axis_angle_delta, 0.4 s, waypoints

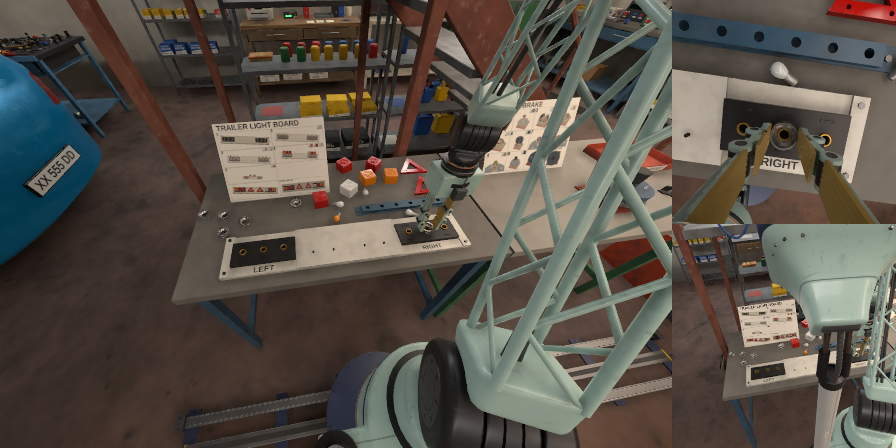R 507 -203 64, 0 0 -100, 0 -100 0, 43. Base. Camera 56 199 675, 63 -9 -77, -15 -99 0

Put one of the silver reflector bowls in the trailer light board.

position: 0.0 0.0 -0.6; rotation: 0.15 -0.97 -0.20 0.1; gripper: 3.4
base: 0.0 0.0 0.0
